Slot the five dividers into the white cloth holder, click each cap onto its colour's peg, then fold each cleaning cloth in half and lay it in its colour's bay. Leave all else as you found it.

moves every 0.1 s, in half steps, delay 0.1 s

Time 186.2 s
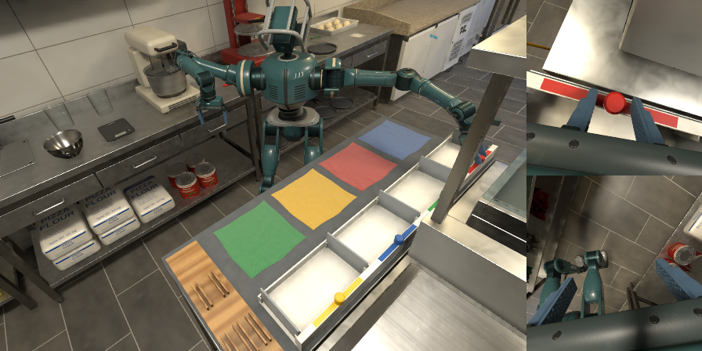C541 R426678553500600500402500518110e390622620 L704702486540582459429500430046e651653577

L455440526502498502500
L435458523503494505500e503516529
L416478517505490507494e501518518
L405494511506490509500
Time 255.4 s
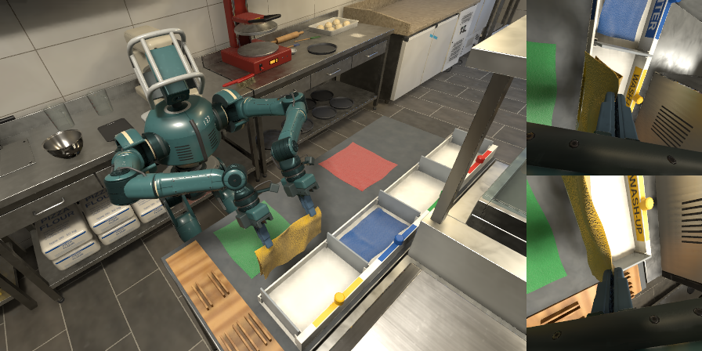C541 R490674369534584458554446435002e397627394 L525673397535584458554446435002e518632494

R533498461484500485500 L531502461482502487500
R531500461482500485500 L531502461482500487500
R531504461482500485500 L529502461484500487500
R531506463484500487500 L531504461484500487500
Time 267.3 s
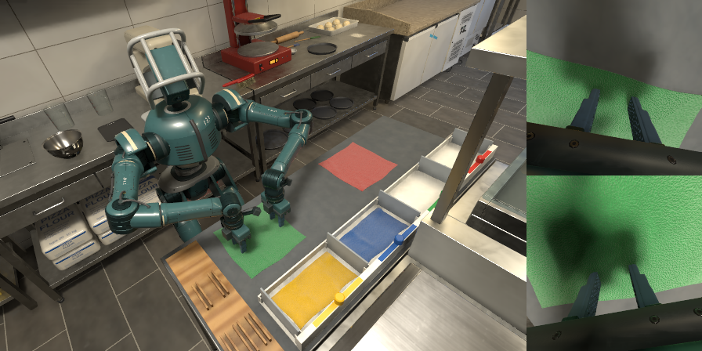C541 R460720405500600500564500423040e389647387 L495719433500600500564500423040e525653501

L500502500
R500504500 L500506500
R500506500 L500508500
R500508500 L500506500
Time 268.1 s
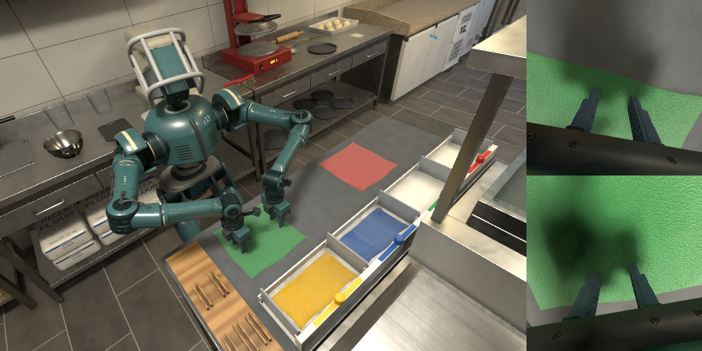C541 R460721405500600500564500423040e390648387 L495720433500600500564500423040e525654501

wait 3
L500506500
hold
hold
R500506500500500500494 L500506500500500500494
hold
hold
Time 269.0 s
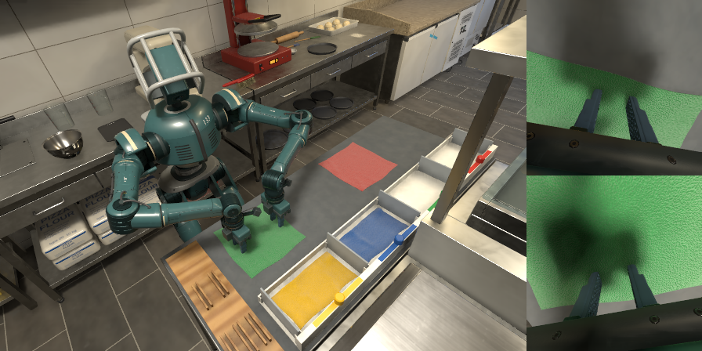C541 R460721405500600500564500423035e390648387 L495720433500600500564500423035e525654501

L500508500
R500506498500500500495 L500508500502500502495
L500506500
R500508498
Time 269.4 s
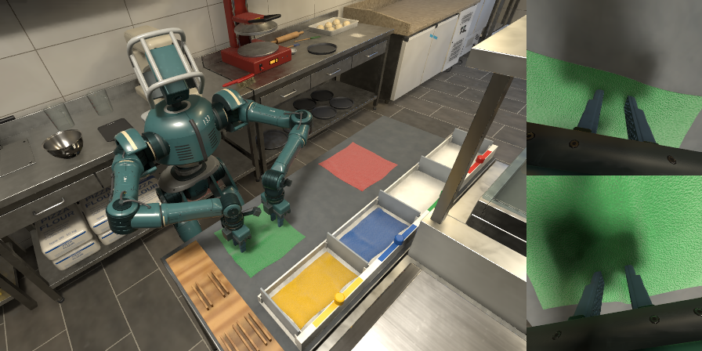C541 R460721406500600500564500423031e390648387 L495720433500600500564500423030e525654501

hold
R500506498500500500493 L500508500500500500494
hold
hold
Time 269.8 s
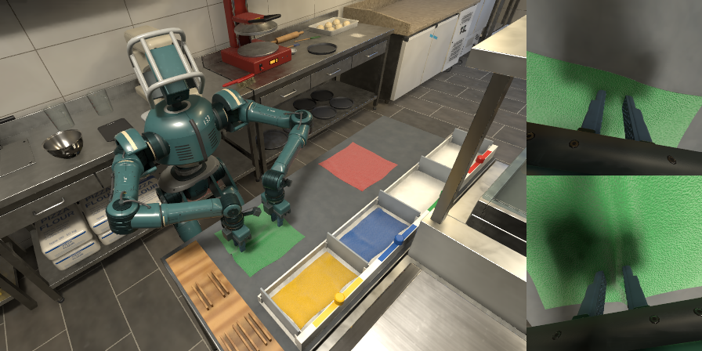C541 R460721405500600500564500423024e390648387 L495720433500600500564500423025e525654501

hold
R500508498500500500495 L500508502502500500494
hold
hold
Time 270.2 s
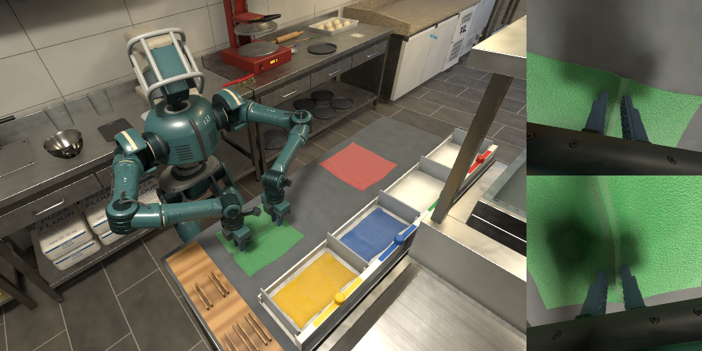C541 R460721405500600500564500423020e390648387 L495720433500600500564500423019e525654501

R498506498
R498506498500502500494 L500506502502500502495
hold
L500508502500500500500
hold
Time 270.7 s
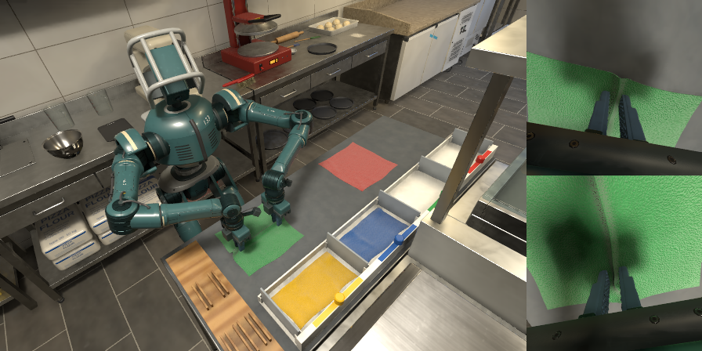C541 R460721405500600500563500423015e389648387 L495720433500600500564500423015e525654501

R500508498500500502495 L500508502502500500495
hold
hold
hold
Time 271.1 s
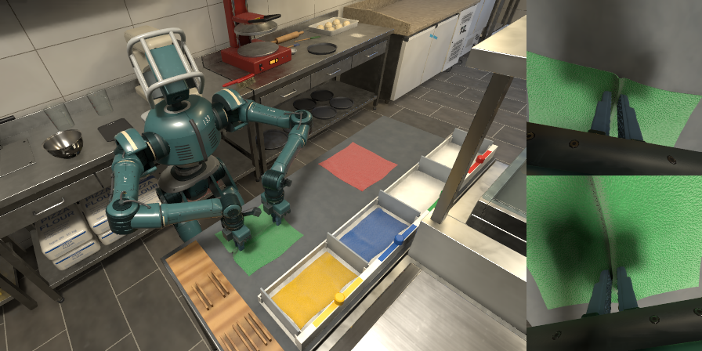C541 R460721405500600500563500423010e390648387 L495720433500600500564500423011e525654501

R500506500500500500495 L500508502500500500495
R500506500500500500495 L500508502500500500495
hold
R498508500
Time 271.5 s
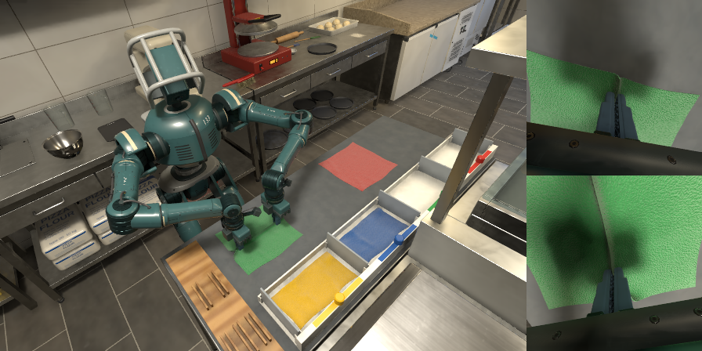C541 R460721405500600500563500423002e390648387 L495720433500600499564499423003e525654501

hold
hold
R498506500
hold
hold
R498508500
L500506502
hold
L500508502
hold
R498506500
hold
R498508500
hold
hold
hold
hold
hold
hold
R498506500
hold
hold
R498508500 L500506502
hold
L500508502
hold
hold
hold
hold
hold
hold
R498506500
hold
hold
R498508500
L500506502
hold
L500508502
hold
hold
R498506500
hold
R498508500
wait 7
R498498500 L500498502
R498488500 L500488502
R500472500 L500472500
R500462500 L502462500
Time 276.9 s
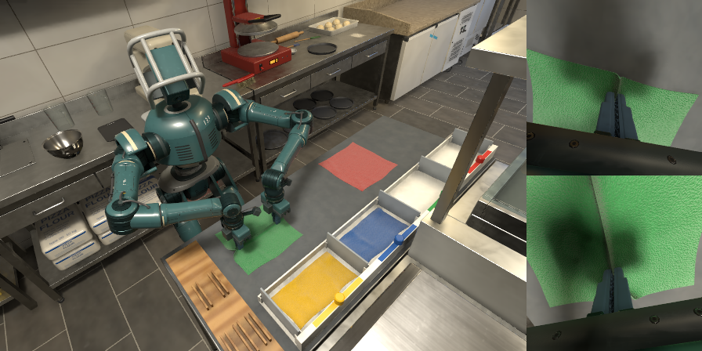C541 R460719405500600500563500423002e389647387 L495718433500600500564500423003e525653501

R500458500 L502458500502500500500
R498460500 L500458500
R498458498 L500458500
R498460500 L500460500
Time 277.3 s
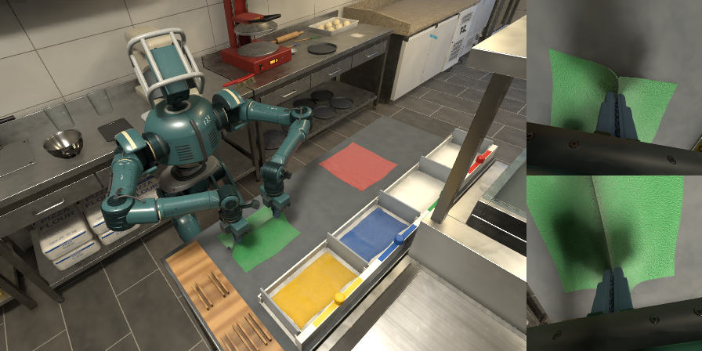C541 R460710405500600500563500423002e388643387 L495709433500600501564501423003e525649501

R500460500 L502460500
R500460500500498502500 L502460500
R500460498 L502460500
R500460498 L502460498
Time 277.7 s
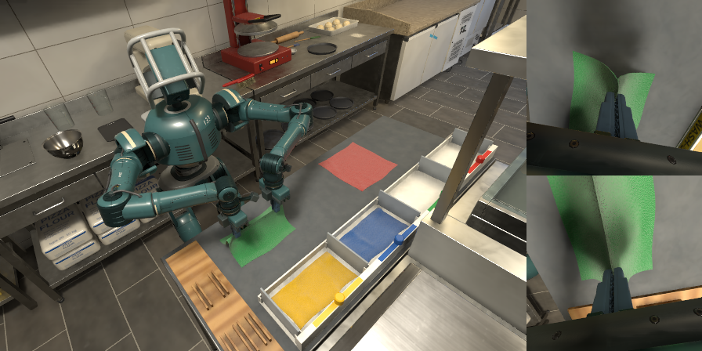C541 R460701405500600500564500423002e388639388 L495700433500600500564501423003e525645501

R503462496498500500500 L503462496
R505462493 L505462493
R508464489498500500500 L510464488498500498500
R511464486496500497500 L513464484496500497500
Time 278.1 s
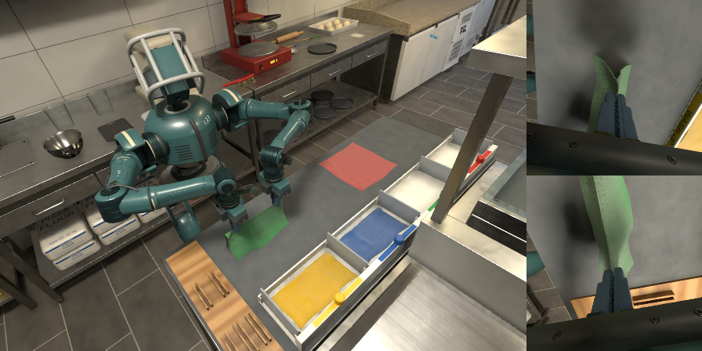C541 R461693404500600499564499423002e388636388 L496692432500600500564500423003e524641501

R513466482494500497500 L515466482494500497500
R516468480494500497500 L515468482495500495500
R518468479494500497500 L518468479495500495500
R518468479495500495500 L518468479497500495500
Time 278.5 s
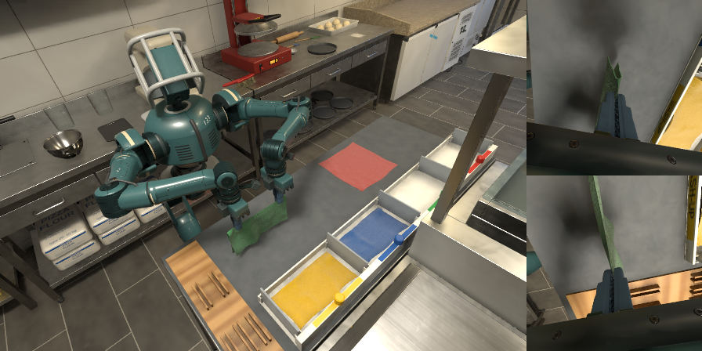C541 R464686400503600496564495423002e389632389 L499685428503600496564495423003e523638500

R518468479495500495500 L518468479497500495500
R516468480495500495500 L516468478495500495500
R513472484 L513474482
R510480488496500497500 L510480488496500497500
